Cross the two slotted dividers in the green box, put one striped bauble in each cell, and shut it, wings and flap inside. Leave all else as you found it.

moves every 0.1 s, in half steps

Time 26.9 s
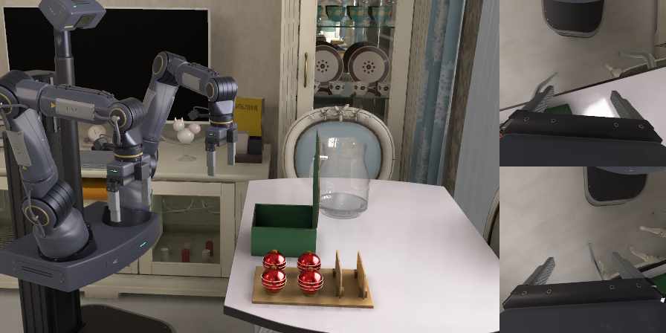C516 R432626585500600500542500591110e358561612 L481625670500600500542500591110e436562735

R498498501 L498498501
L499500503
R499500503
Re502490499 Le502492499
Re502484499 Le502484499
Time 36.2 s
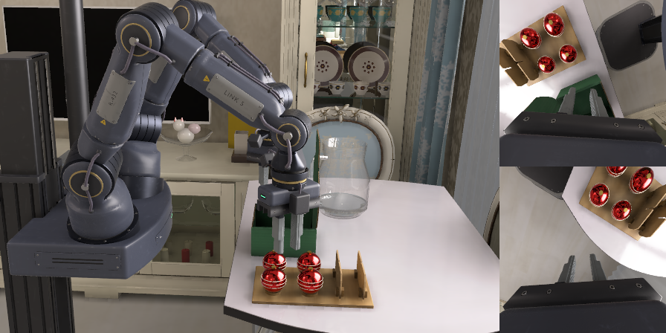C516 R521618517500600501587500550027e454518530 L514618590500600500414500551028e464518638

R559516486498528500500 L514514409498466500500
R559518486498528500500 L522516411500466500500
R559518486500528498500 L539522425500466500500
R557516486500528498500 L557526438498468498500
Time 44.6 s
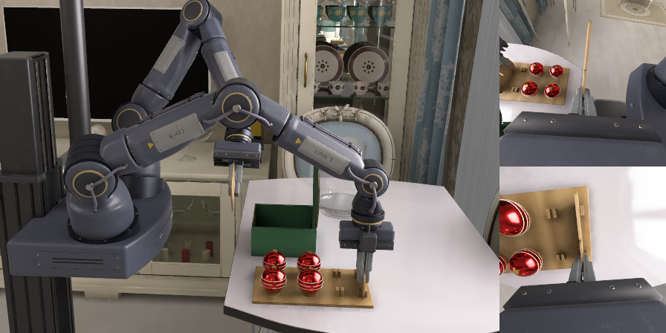C516 R563650550500600500600500495002e494554553 L492614585494570429400496504002e466519676

R496444502500498498500 L496494498482500503500
R490418503504494494500 L496492498474500502500
R478408504509490493500 L496490496468500502500
R453420511513484487500 L496488496466500504500
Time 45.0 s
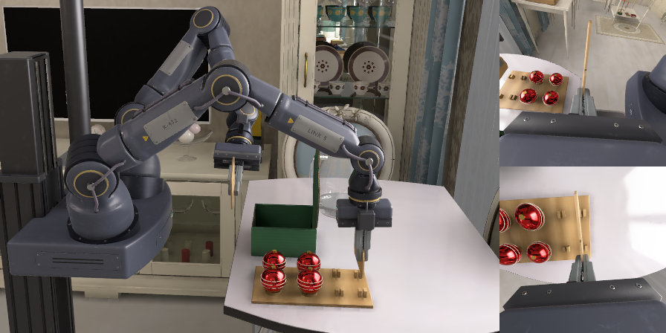C516 R561635550504600503600496499002e488542551 L492613584493557418400495505002e472528687

R429440515517476483500 L498486498466498504500
R415456516519474481500 L496486498468498504500
R411460518521474481500 L496486496468498504500
R416464520519474481500 L498486496468500504500
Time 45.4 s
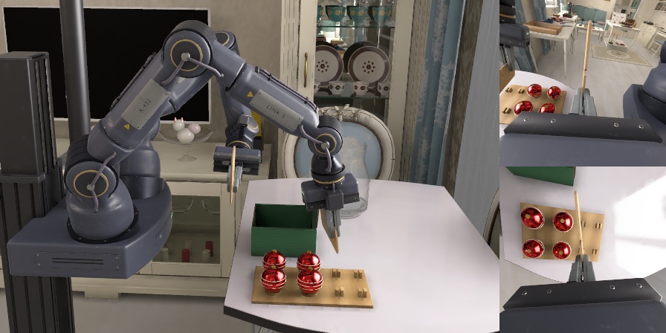C516 R544624554516597519597481515002e469524541 L491610583493535406400494506002e480546701

R424466523519474481500 L498488498466500504500
R442470528519474481500 L498488500468498502500e517614549
R455472535521472481500 L498486500468498504500
R473476540521474481500 L498486500468500504500
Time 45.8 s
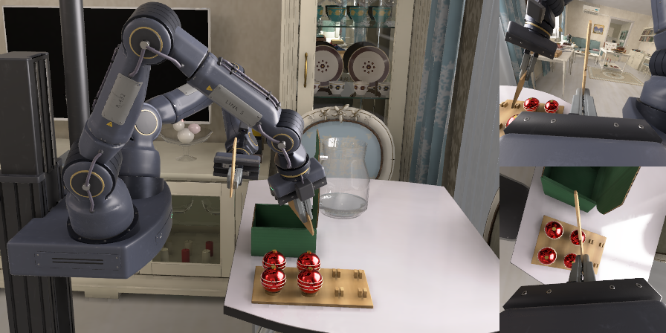C516 R532618559524591534590466529002e455518530 L491608583493513401400493506002e484570712

R489478545521474481500 L498486500466500502500
R496478550520474479500 L496486502466498504500
R498478552520474479500 L496486502468498504500
R496478552522474479500 L498488502470498502500
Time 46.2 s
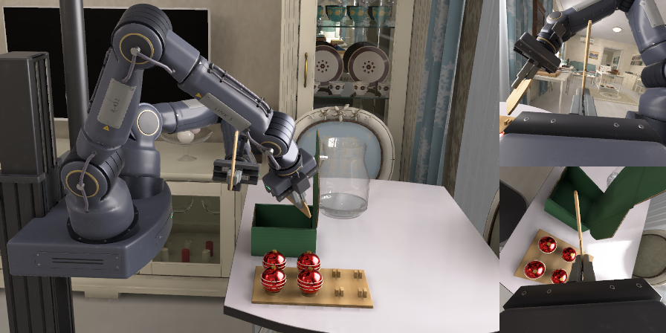C516 R530613571528579554574446540002e452519524 L491604584494485401401492507002e484591716

R498480550522474479500 L498490502474500502500
R498480550520474479500 L496492500480500503500
R496480552520474479500 L498494500488500501500
R496478550519474481500
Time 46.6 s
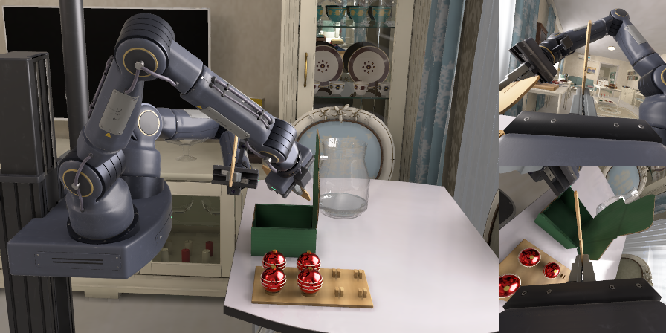C516 R530609582527566571557430543002e455524518 L491603584495470405401492508002e483602715

R496478550521472481500
R494478550521472479500 L498500500500500500500
R494478550520474479500e528540470
R492478550520474479500e530542474
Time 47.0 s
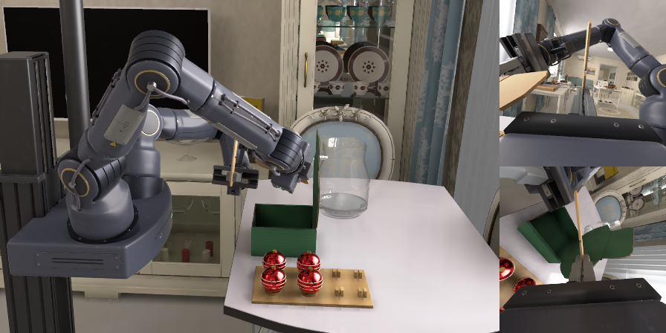C516 R529604593519550584536416542002e460531513 L491603584495470405401492508002e483603715

R485478545520476479500
R455480537521474479500
R424482525519476481500
R405484513515482487500
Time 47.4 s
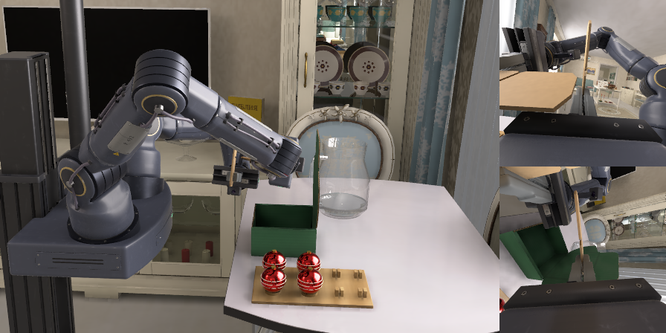C516 R520600601509535593516407533002e462537507 L491603584495470405401492508002e483603715

R402484503509488493500
R422488499
R448494498
R476498498
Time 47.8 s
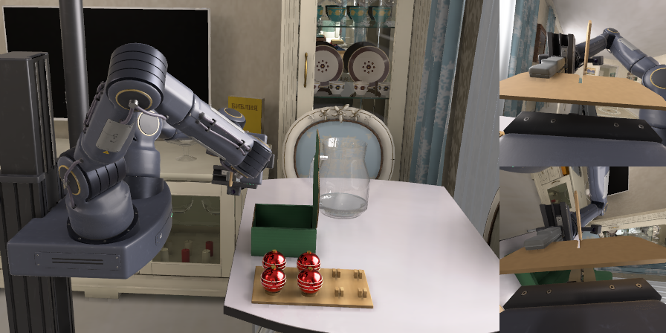C516 R504598601506531595511405530002e453534503 L491603584495470405401492508002e483603715

hold
R498498500
hold
L498500502
L497504512498500500500
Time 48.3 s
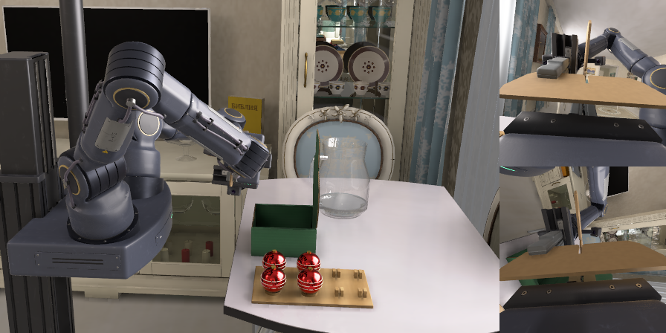C516 R503598601505531595511405530002e452534503 L491603584495470405401492508002e483603715

L496508522
L498508528
L498508528500502500500
L500510530
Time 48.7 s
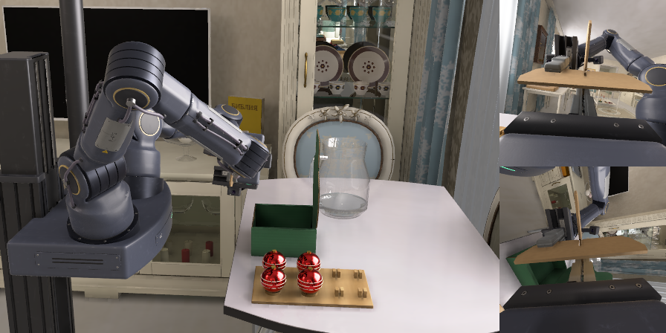C516 R503598601505531595511405530002e452534503 L491605589494469405401492509002e480600718

L500510534
L499510536
L499510536
L500510532
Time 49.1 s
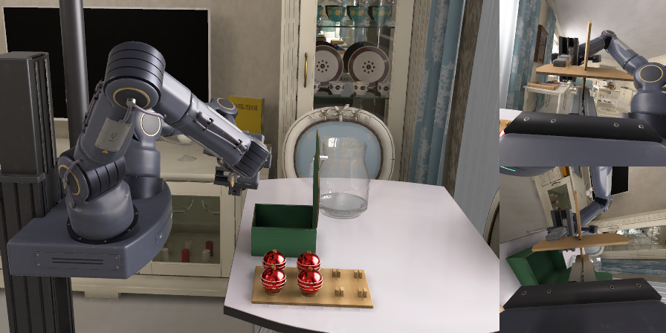C516 R503598601505531595511405530002e452534503 L491607596494469405401492509002e476596723

L498508524
L499502514
hold
L498500500
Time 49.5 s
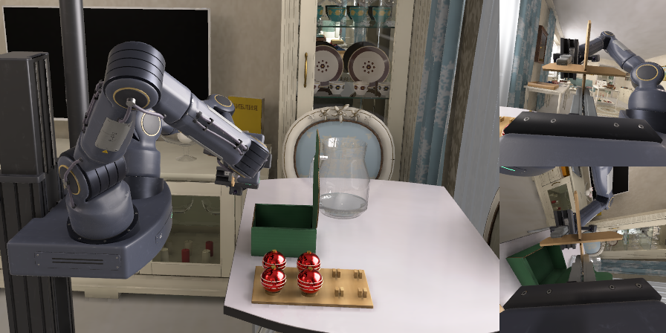C516 R503598601505531595511405530002e452534503 L492609601494469405401492509002e474594724

hold
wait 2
L498498500500500500522
hold
hold
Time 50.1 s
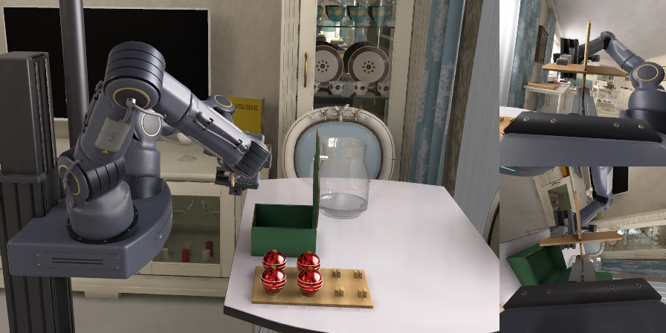C516 R503598601505531595511405530002e452534503 L492609601494469405401492509008e474594724

hold
hold
hold
L499504514
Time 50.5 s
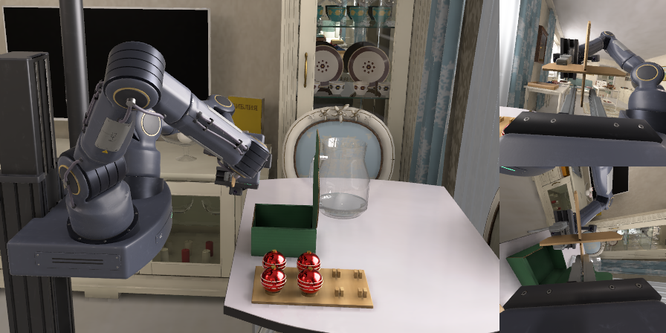C516 R503598601505531595511405530002e452534503 L492609601494469405401492509024e474594724

L501514542
L502514562504502494500
L499502570511508487500
R500502500498504502500 L497490564515514481500e475418510
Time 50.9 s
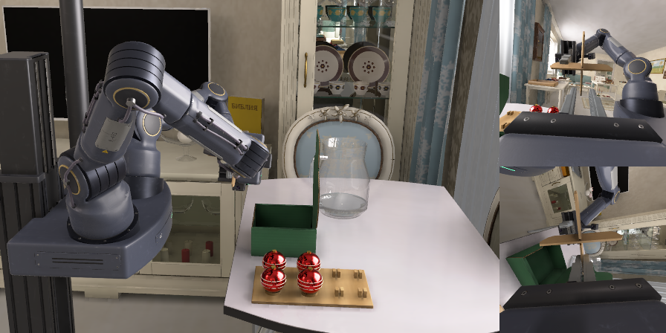C516 R503598601506531595511405530002e452534503 L492610614489475404401498512024e468585728

R506506502491510507500 L496482556518518477500e480416503
R512510507485518513500 L494478550520518475500
R515514509483524517500 L496478550520518473500
R516516507483526519500 L497480548520518473500
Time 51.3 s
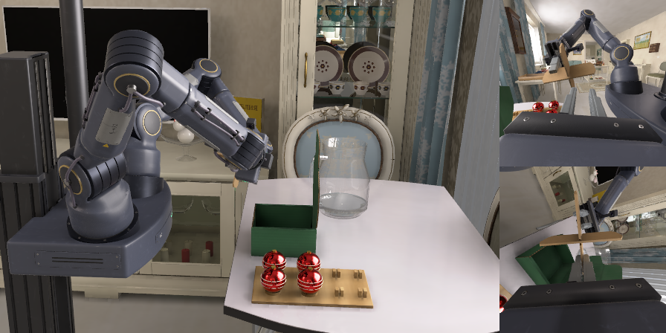C516 R506601603515542590526411538002e452529507 L492606626473493404404513526024e463567728

R516518505480526521500 L501480548522520473500
R516518507480526521500 L503484548520518475500
R516516507479526519500 L507490549520518475500
R514516507479526519500 L511494549520518475500
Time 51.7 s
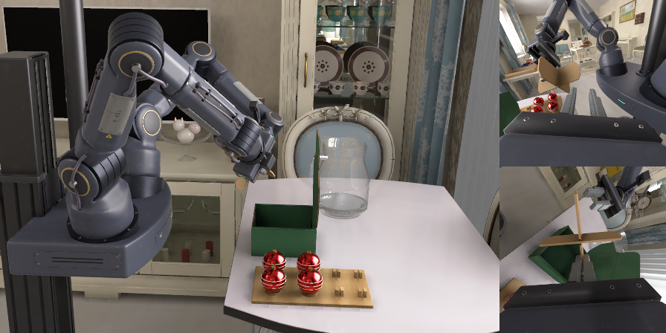C516 R510605604524558578547423543002e451523516 L493604637461514409413525541024e460553724

R514516505481526519500 L513494547520518473500
R514518505481526519500 L515494547520518473500
R514518505480526521500 L515496547522518475500e497478486
R514516505480526521500 L515496547522518475500
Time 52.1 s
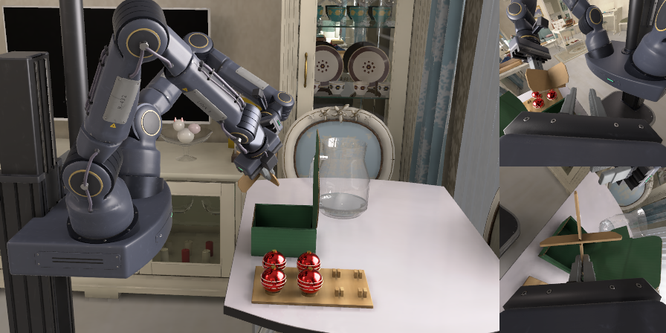C516 R514609606527572563566438542002e451516529 L497603648454536419425533557024e459546720

R514514503481526519500 L517494547520518475500
R512514505481526519500 L517494547520518475500
R510516505481528519500 L517496549520518473500
R512516505481528519500 L517496547520518473500
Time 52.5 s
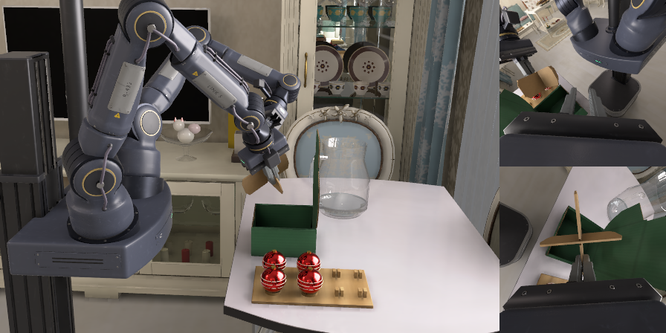C516 R516612607527583549580452537002e451512545 L500602657453554430438536570024e458541717

R510516505480526521500 L517494547522518475500
R510516505480526521500 L519494549522516475500
R510518505481526519500 L519494549522516473500
R510522507481526519500 L519492549520518473500e490486493
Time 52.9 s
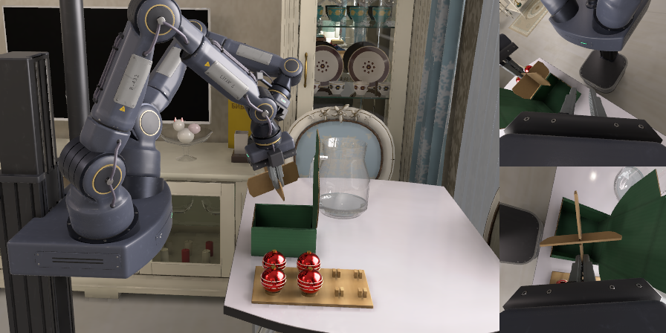C516 R519617608521594528593472524002e452512562 L505601670458575448457534584024e456537714

R510526507481526519500 L519492549520518475500e490488495
R509528509481526519500 L521494550522518475500e491486491
R507528511481526519500 L521492548522518473500e489484489
R507528511481526519500 L519490547520518475500
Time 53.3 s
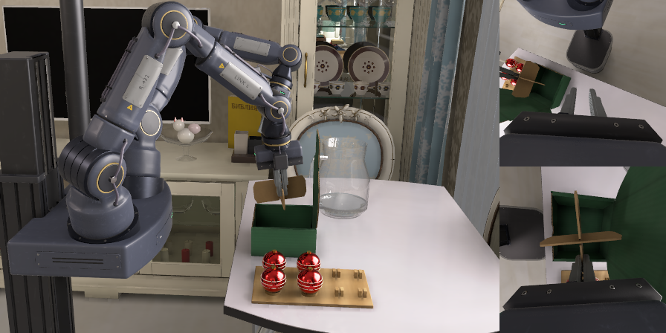C516 R522623611510599510599489507002e456517579 L510599681468589466476527593024e453533713

R507526509483524519500 L519492547520516477500
R506522506485520515500 L517494537517512481500
R502514504489514509500 L510494525513508485500
R500506502496508506500 L503494512507506490500
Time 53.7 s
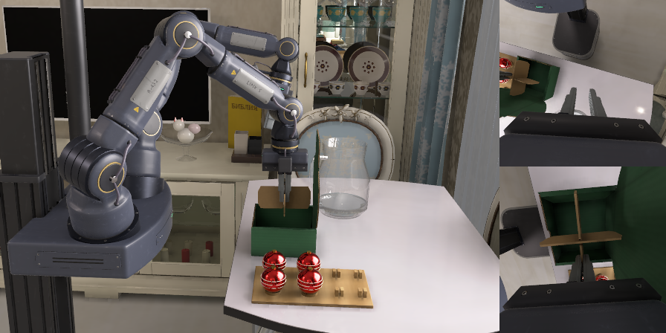C516 R523627612501600500600499495002e461525590 L514598689477595479486519597024e450530711

L500496504
hold
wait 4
L498498496
hold
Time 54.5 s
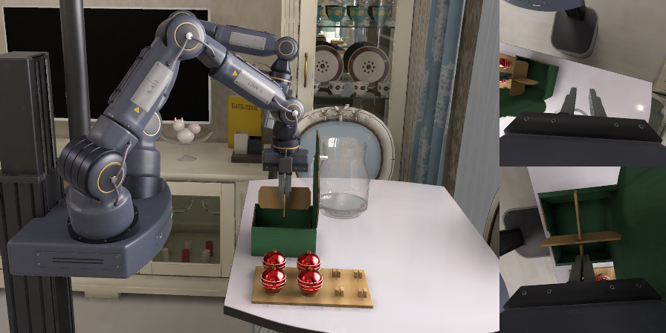C516 R523628612500600500600500494002e462525590 L514598689478595479487518597024e450530711

hold
hold
R496520498500498500500
R494542498498496500500 L496498498
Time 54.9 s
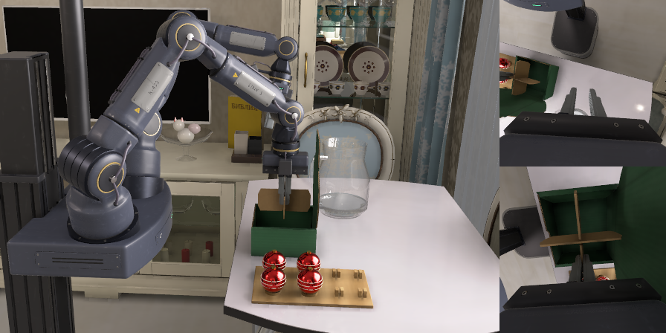C516 R523631612500600499600500495002e462526590 L514598689478595479487518597024e450530711

R494554498
R498556500
R498554500
R498552498
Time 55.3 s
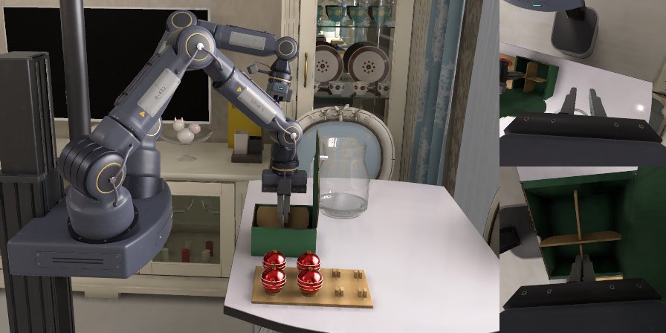C516 R522643612500600498600500496002e466531594 L514598689478595479487518597024e450530711

R498544498
R498534498
R498524498
R498520498500500498516
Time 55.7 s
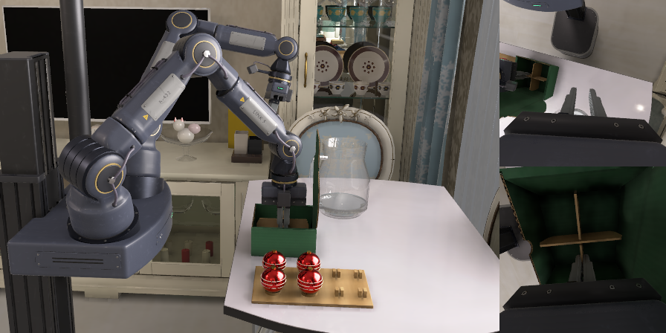C516 R523650612500600499600500496002e470535596 L514598689478595479487518597024e450530710

R498512500
R498502500
hold
hold
hold
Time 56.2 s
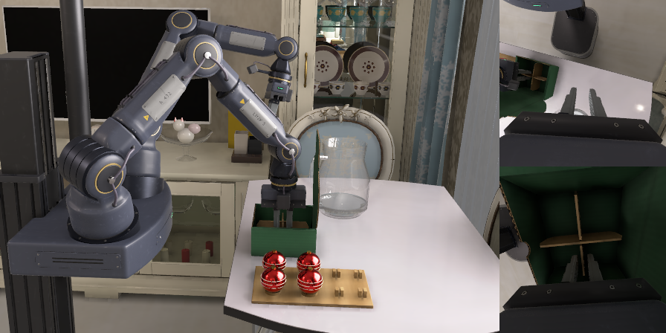C516 R522651612501600499600499496018e470536596 L514598689478595479487518597024e450530710

R498480498
R498462498
R498448500
R498440496500500500540
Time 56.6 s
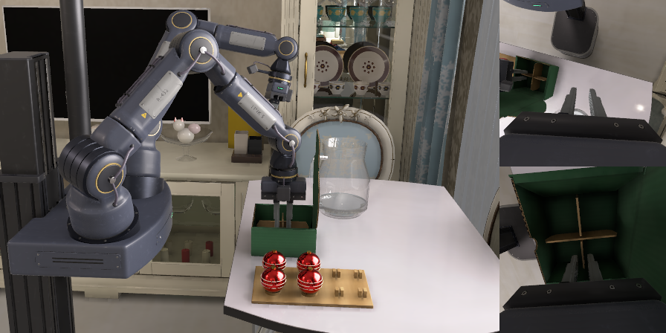C516 R522646612501600499600499496018e467532595 L514598689478595479487518597024e450530710

R498438478500492498540
R497442454498482496540
R497464430497474492540
R496488414495466490533
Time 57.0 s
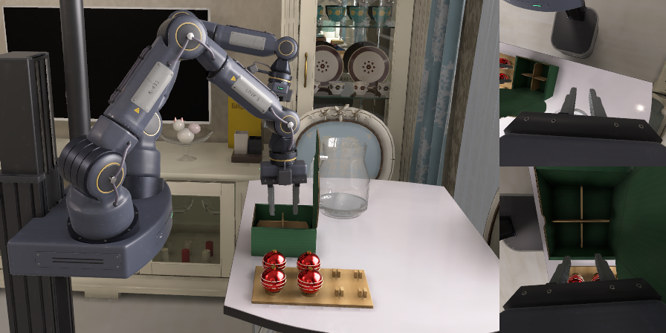C516 R522633603505600498600496508054e462524587 L514598689478595479487518597024e450530711

R495500407495464490500
R494500409495464490500
R499502406495464490500
R505504406495464490500
